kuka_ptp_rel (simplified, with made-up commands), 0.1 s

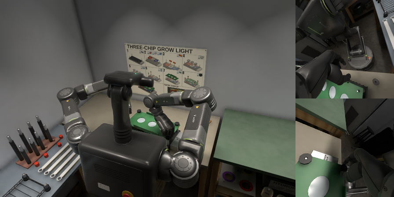R joints 115 4 -111 90 -62 106 16, 403 -43 98, -1 0 -100, -44 -90 0, 11, tips 11 28 124, 16 63 125, 6 45 63, -10 43 56, -22 42 51. L joints 107 53 -89 101 133 -102 -95, 382 222 174, 0 0 -100, 87 50 0, 20, tips 15 -23 124, 15 -71 125, 6 -44 74, -10 -40 66, -21 -39 60. Torso joints 191. Base. Camera -394 -325 896, 76 37 -54, 39 -92 -7

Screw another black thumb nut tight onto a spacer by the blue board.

R: PTP_REL {A1 -0.19, A2 0.09, A3 0.02, A4 -0.83, A5 1.07, A6 0.01, A7 1.59}
R: GRIP(0.0)
